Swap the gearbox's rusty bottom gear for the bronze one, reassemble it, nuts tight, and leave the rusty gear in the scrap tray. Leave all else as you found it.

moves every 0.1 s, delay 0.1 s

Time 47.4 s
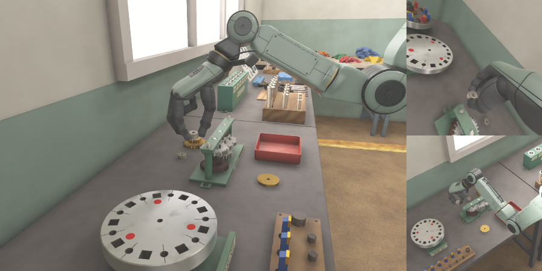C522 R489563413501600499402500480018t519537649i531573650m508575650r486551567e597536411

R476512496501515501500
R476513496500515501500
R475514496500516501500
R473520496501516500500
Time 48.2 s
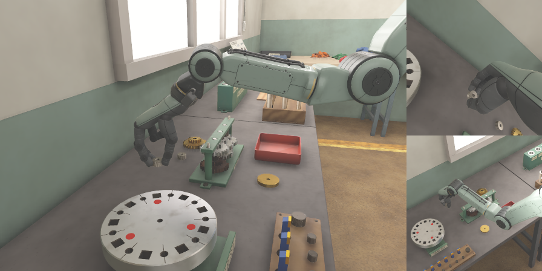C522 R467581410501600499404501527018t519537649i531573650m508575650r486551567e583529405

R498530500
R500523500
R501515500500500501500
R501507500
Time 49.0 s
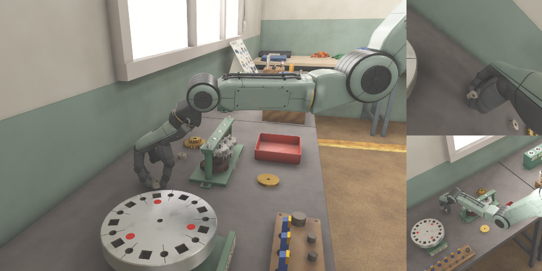C522 R465594410500600500405500530019t519537649i531573650m508575650r486551567e581528404

hold
R500501500t501507498i499497499m500497499
R500502500t500500499i500499500m500499500
Rt500499500i500501500m500501500
hold
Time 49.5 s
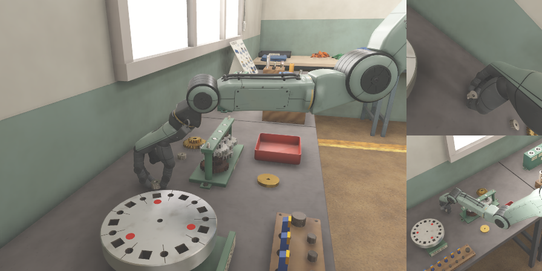C522 R465594410500600500405500530021t519535649i531574650m508575650r486551567e581528404

Rt500500501i500501500m500501500
R501499500t500499500i500501500m500501500
R501496500t500495500i500506500m500505500r500500501
R500491500t500492499i500510499m500509499r500498506
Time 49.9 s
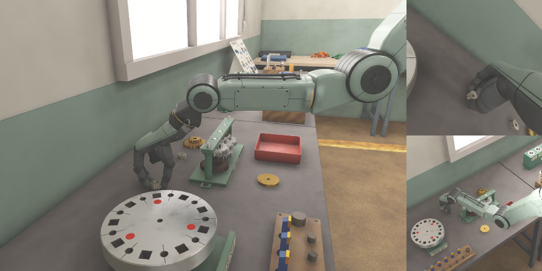C522 R466594410500600500405500530024t519534649i532575650m508577650r486551567e581528404

R500479500t500491500i499511500m500510500r500499506
R500468500t500495500m500506500r500499506
R504462503r500499506
R509461507r500499506
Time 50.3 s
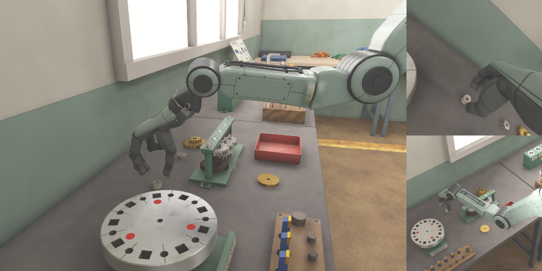C522 R466583410500600500405500530043t519525649i531587650m508587650r486550574e582528404

R516467513
R524473519
R531480525
R535485529
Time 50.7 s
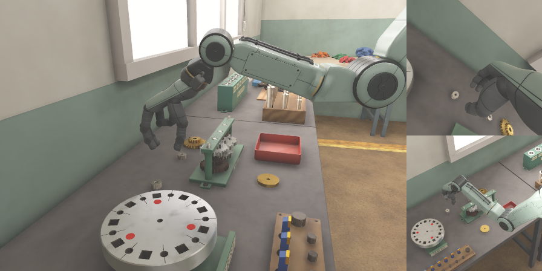C522 R474569417499600500405499530043t519525649i531587650m508587650r486549579e587531406

R537487531
R538487530
R538488530
R538489530
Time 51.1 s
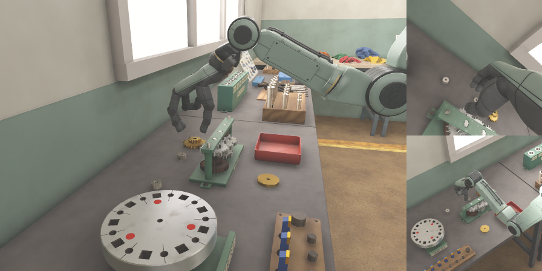C522 R491563430499600500405499530043t519525649i531587650m508587650r486549579e598537410

R536495529
R532504527
R522518519
R512528510
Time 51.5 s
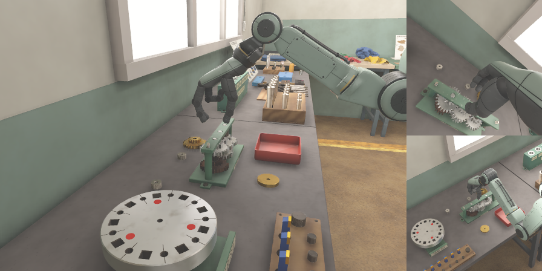C522 R505562442499600500405499530043t519525649i531587650m508587650r486549579e609541412

R506527504
R502519501
R500510500
hold
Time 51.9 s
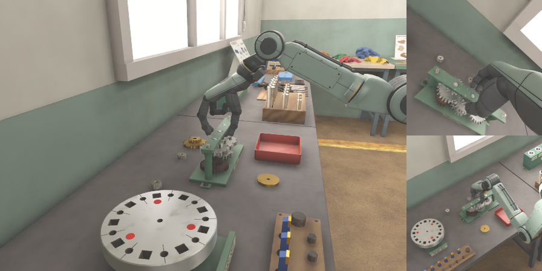C522 R508572443500600500405500530043t519525649i531587650m508587650r486549579e614543412

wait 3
R501500500t501505500i500496500m500496500
R501501500500499500500t501506500i500494500m500494500
Rt500506500
Rt500505500i500494500m500494500
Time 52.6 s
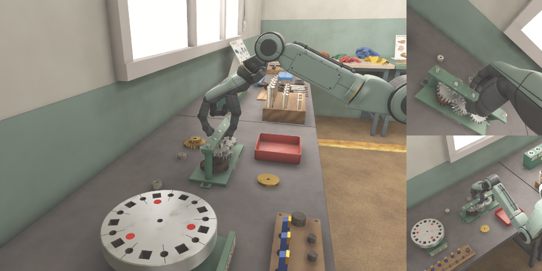C522 R508573443500600500405500530036t520529649i531584650m508584650r486549579e615543411

Rt500505500i500494500m500494500
Rt500505500i500499500m500498500
Rt501512497i499494498m500495497r500500499
Rt502524492i499488496m499489495r500500496
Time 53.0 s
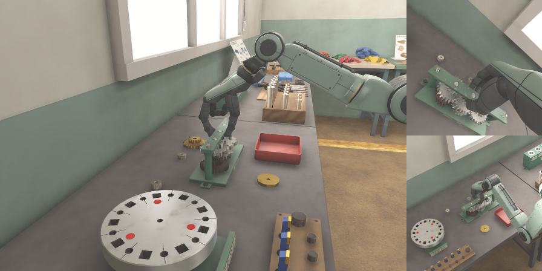C522 R508573443500600500404500529028t519533649i531580651m508580651r486549579e615543412

Rt504534487i498483494m499484493
Rt503532488r500500497
Rt503533487i498482494m499483493r500500497
Ri498482495r500500497
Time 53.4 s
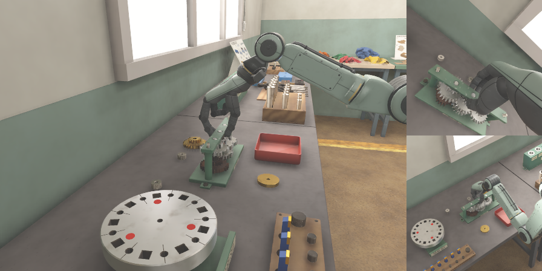C522 R508573443500600500404500529025t520535649i531579650m508579650r486549575e615543411

Rr500501497
Rr500501497
hold
Rr500501497
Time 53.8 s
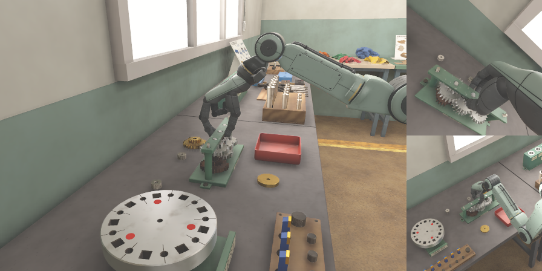C522 R508573443500600500404500530025t519535648i531579650m508579650r486550571e615543411

hold
hold
R500493500r500501498
R500486500
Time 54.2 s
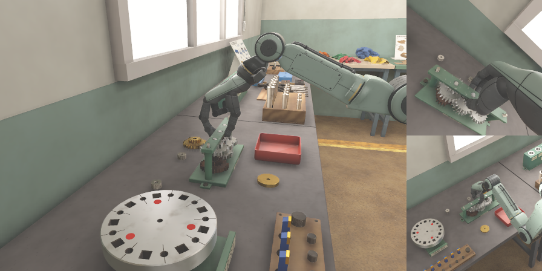C522 R508573443500600500404500530025t519535648i531579650m508579650r486551569e615543411

R499480500
R499476500
R495472498
R488469496
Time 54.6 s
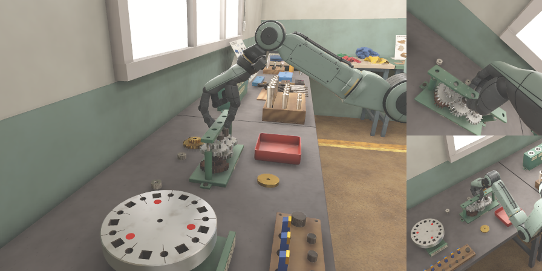C522 R507565443500600500404500530025t519535648i531579650m508579650r486552567e613542412

R476483492
R465503488500501500500
R460517485
R458522485
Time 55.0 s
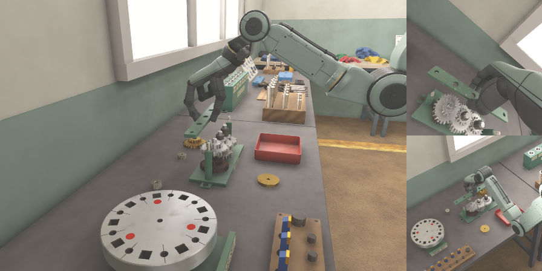C522 R495561439500600500405500530025t519535648i531579650m508579650r486552567e603539413

R460524486
R463524487
R469528489500501501500
R476532491
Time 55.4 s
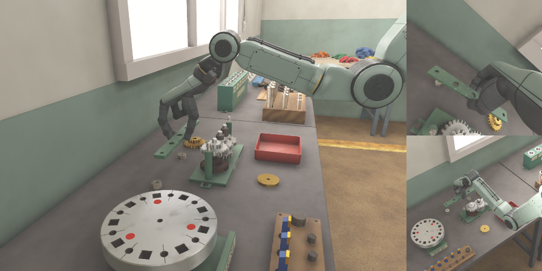C522 R478573433501600500405501530025t519535648i531579650m508579650r486552567e591533412

R486534494t505533488i497482494
R493533497
R498525499
R501515500
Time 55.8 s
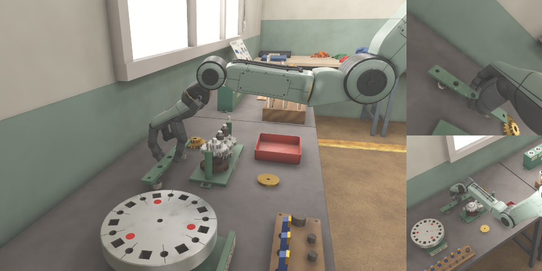C522 R472588431501600500405501531025t520535649i530579650m508579650r486552567e586531412

R501506501
hold
hold
hold
hold
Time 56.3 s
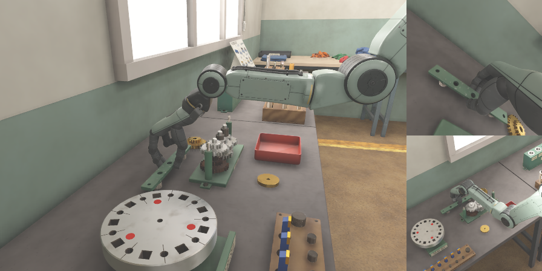C522 R472592431500600500405500531025t520535649i530579650m508579650r486552567e587531412

R501500500t502517495i499491497m500492497
R501501500t499500500i500499500m500499500
Rt500499500i500501500m500501500
hold
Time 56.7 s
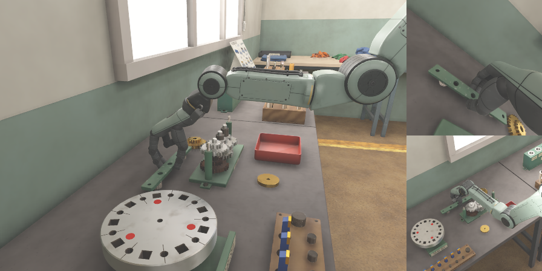C522 R472592431500600500405500531028t520532649i530579650m508579650r486552567e587531412

Rt500501500i500501500m500501500
Rt500500499i500501500m500501500
R500497500t500496500i500505500m500505500r500500501
R500491500t500492500i500507500m500507500r500498506
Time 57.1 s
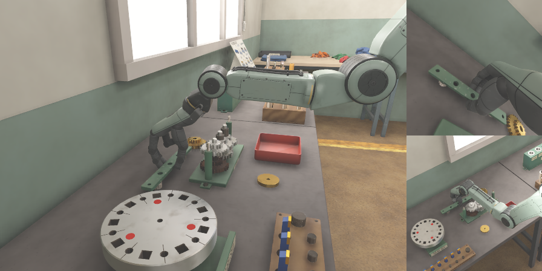C522 R472592431500600500405500531031t520531649i531581650m508581650r486552567e587531412

R500481500t500494500i500505500r500497508
R501471500t500497500m500502500r500497508
R500463500r500499506
R500460500i500499500r500500504
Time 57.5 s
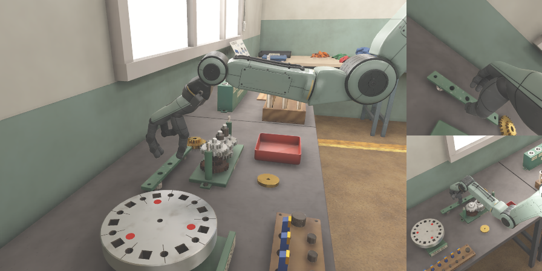C522 R472582431500600500405500531043t520525649i531587650m508587650r486548576e587531412

R500466499t500501500r500500503
R500477499
R500489500
hold
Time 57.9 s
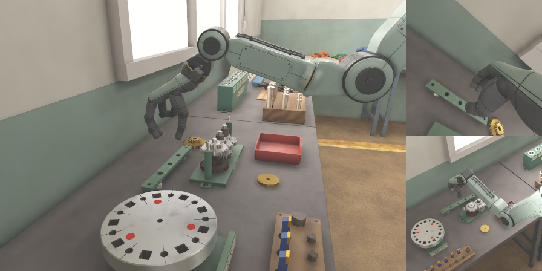C522 R472569431500600500405500531042t520526649i530586650m508587650r486548579e585530412

hold
hold
R500499500t500499500i500502500m500499499
Rt499491502i498512502m499489493
Rt499477502i495524502m498471473
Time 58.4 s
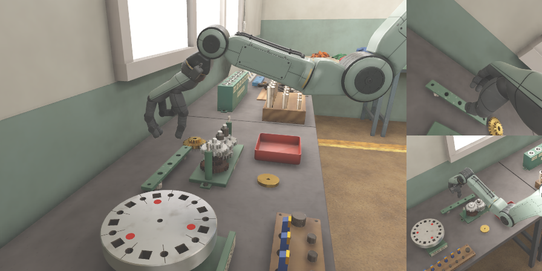C522 R472568431500600500405500531042t520525649i530587651m508586649r486548579e585530412

Rt500471500i491531499m499470456
Rt501471497i492525496m502481456
Ri494514496m502494472
Rm500497488
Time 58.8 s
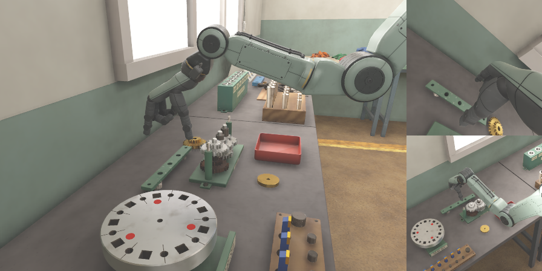C522 R472568431500600500405500531076t519492649i521620650m507554601r486548579e585530412

Rm500499493
Rm500500495
Rt500506501i500497501
Rt500510501i500494501
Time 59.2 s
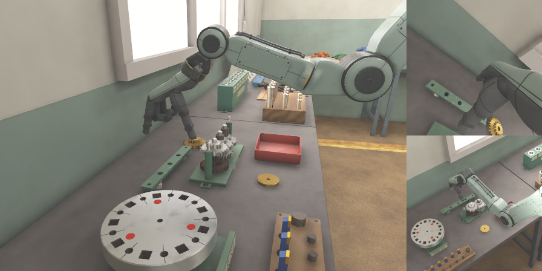C522 R472568431500600500405500531082t520487648i520623649m508552591r486548579e585530412

Rt500512501i500491501
Rt500511500i500490500
Rt500510500i500490500
Rt500510500i500490500
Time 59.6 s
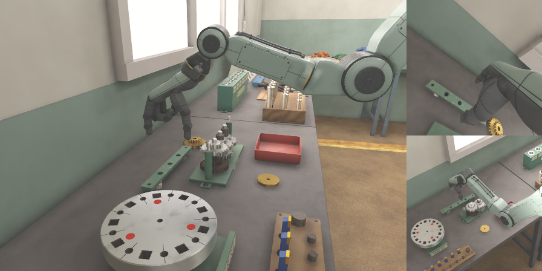C522 R472568431500600500405500531061t520502649i520611650m508553590r486548579e585530412

Rt500509497i500490496
Rt500511490i500490491
Rt501511484i501491486
Rt502509483i502491484
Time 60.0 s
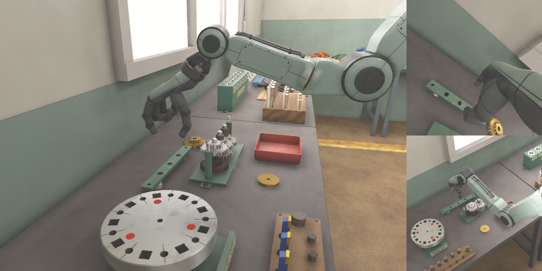C522 R472568431500600500405500531040t520516643i520596644m508553590r486548579e585530412

Rt501506489i502491489
Rt501506495i502491495
Ri500497499
Rt500502500i500496500
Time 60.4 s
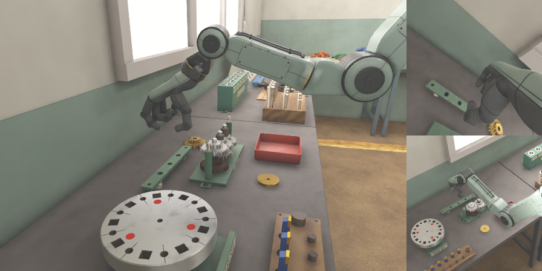C522 R472568431500600500405500531025t522525629i523585630m508553590r486548579e585530412

Ri500498500
Rt500502500
Rt501500500
Rt501504499i501496499m500500498r500500499
Rt500501500i500499500m500500499r500500501
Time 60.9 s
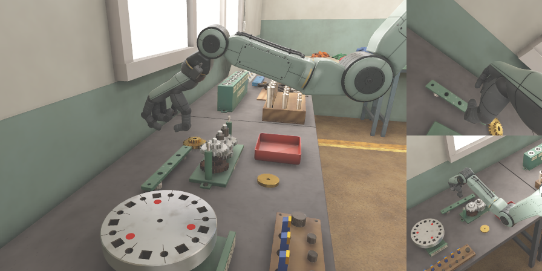C522 R472568431500600500405500531021t522527629i523583630m508553590r486548579e585530412

Rt500501500i500499500r500501500
R502499501t500501500i500502500m500500501r500500501
R509497503499498500500i500501500
R516495506499496501500
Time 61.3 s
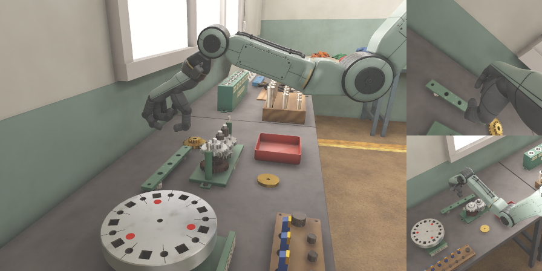C522 R473568431500600500405500531019t523530628i523582630m508552589r486548580e585530412

R521494508499494501500
R523494509498494501500
R524494509497495500500
R523493509498495500500
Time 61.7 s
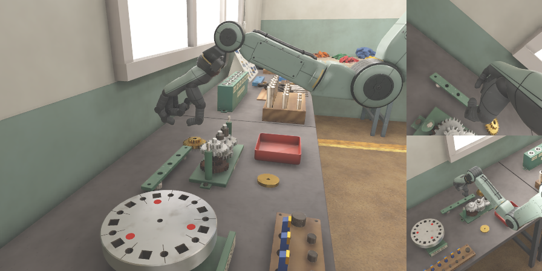C522 R482565435498600497403499523018t523530628i523582630m508552590r486548580e592534414

R523493509498494500500
R523493509498494500500
R523493509498495501500
R525495509498495501500
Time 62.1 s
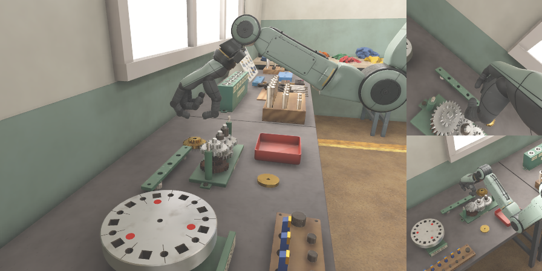C522 R492562438497600494401498514018t523530628i523582630m508552590r486548580e599537416

R529499511498494500500
R531506512498493500500
R524519509499494500500
R514531505500496499500
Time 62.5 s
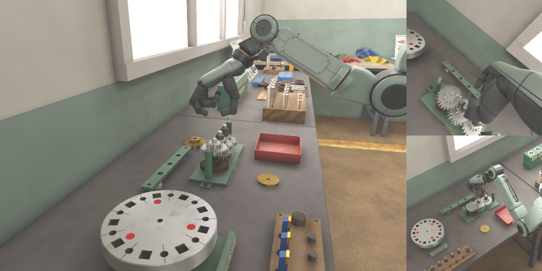C522 R505563443496600491400497505018t523530628i523582630m508552590r486548580e608540417

R506532502
R501527501
R500521500500500500500
R500515500
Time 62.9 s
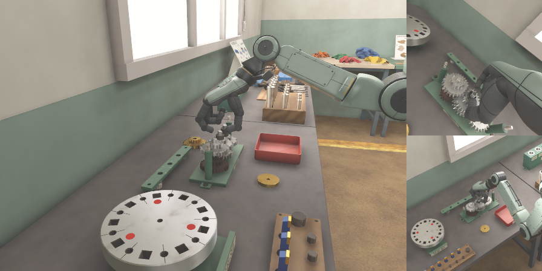C522 R507576444498600491400498502018t523530628i523582630m508552590r486548580e613542416

R500508500
hold
hold
hold
hold
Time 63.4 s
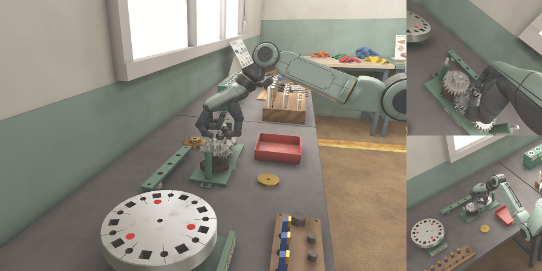C522 R507579444497600491400498502018t523530628i523582630m508552590r486548580e614542415

R500501500t500502500i500498500
R500502500t499505500i500495500
hold
Ri501495500
Rt500502500i500495500
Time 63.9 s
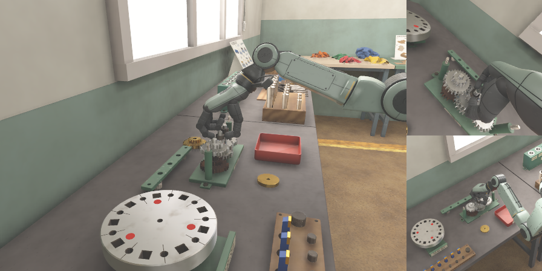C522 R507580444497600491400498503013t522534628i523578630m508552590r486548580e614542415

Rt500498500i500495500
Ri500499500
Rt501501499i501499499m500500499r500500498
Rt501504499i501497498m500499496r500500496
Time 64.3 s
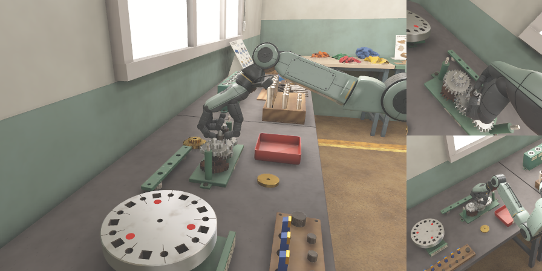C522 R507580444497600491400498503011t522533628i524574631m508552590r486548580e614542415

R501500500t501505499i501496498
Rt500504499i500496498m500500496r500500496
Rt500505499i500494498m500500496r500500497
Rm500500496r500500497
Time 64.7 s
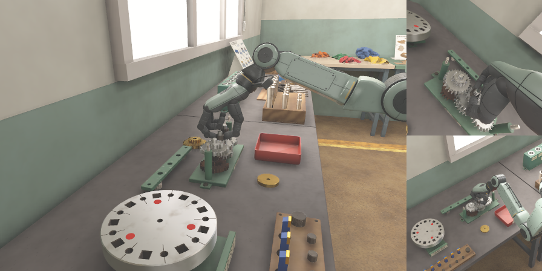C522 R507580444497600491400498503009t522536628i524574630m508552586r486548576e614542415

Ri501494498m500500496r500501497
R500499500m500500496r500501497
R500494500m500500496r500501497
R500488500
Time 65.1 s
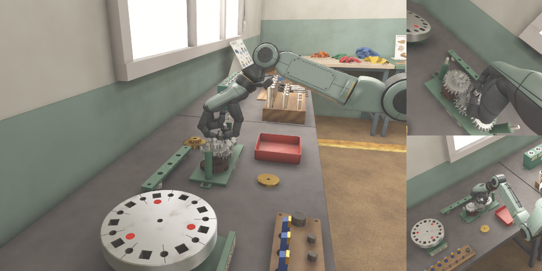C522 R507580444497600491400498503008t522536629i524574630m508552580r486549572e614542415

R500483500t501505498m500501497r500501497
R500480499
R501475495
R501472489t500505498m500501499r500502499
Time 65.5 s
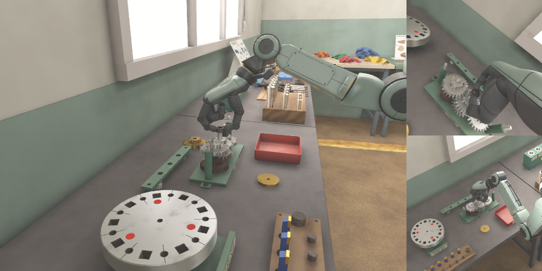C522 R507573443497600491400498503009t522536629i524574630m508553576r486550568e613542416

R502481476
R504494462
R506506453
R506513450
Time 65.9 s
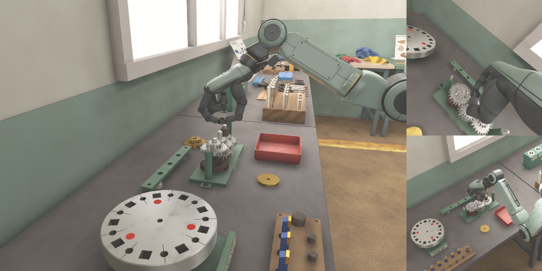C522 R508565433497600492400498503009t522536628i524574631m508554575r486552567e614542413

R505515450
R505515451
R506515451
R506515451499500501500
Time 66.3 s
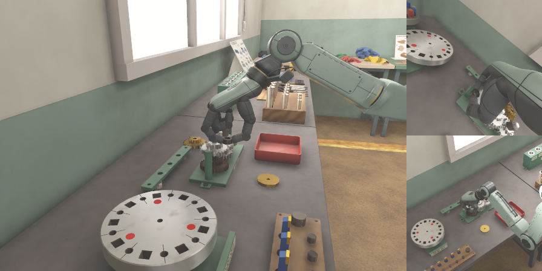C522 R511571411498600492400498503009t522536628i524574631m508554575r486552567e622545406

R505516453
R505519457
R504526465
R503534475
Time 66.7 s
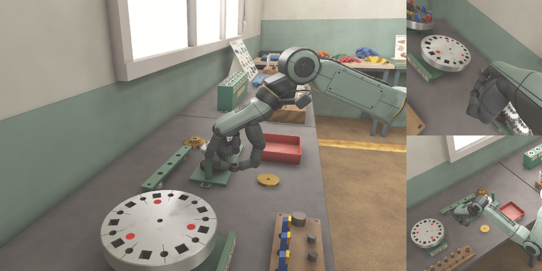C522 R513579390497600492400497503009t522536628i524574631m508554575r486552567e628546402

R502537486
R501535494
R500527499
R500518501
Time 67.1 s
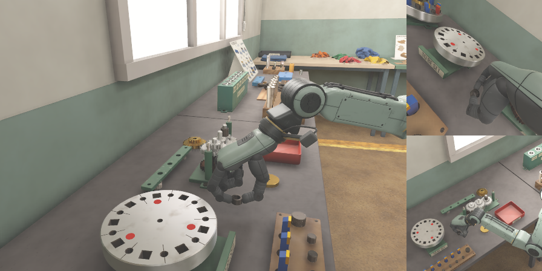C522 R514594382497600491400497503009t522536628i524574631m508554575r486552567e631546401

R500508501
hold
hold
hold
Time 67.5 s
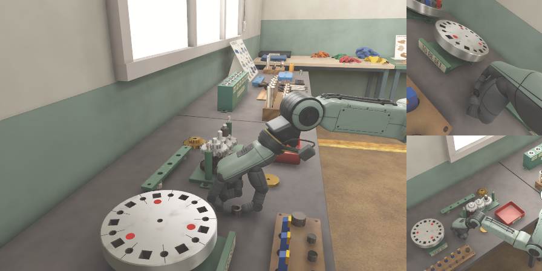C522 R513599382497600491400497503009t522536628i524574631m508554575r486552567e631546401

hold
R500501500t500502499i500497499
R500502500t500499500i500499500
R500502500i500501500
Rt500499500
Rt500499500i500501500
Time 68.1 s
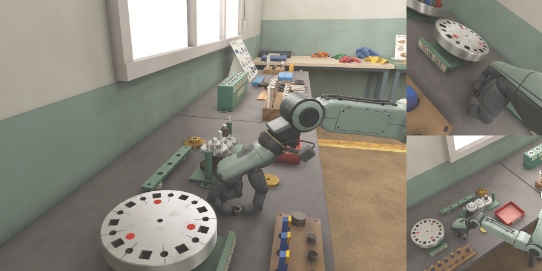C522 R513599382497600491400497503011t522535629i524575631m508554575r486552567e631546401

R500499500t500498500i500501500
R500496500t500495500i499505499m500500501r500500501
R500490500t500494500i499507499m500499506r500498505
R500478501t500497500m500498509r500499506
R500468502t501500500m500498509r500499506
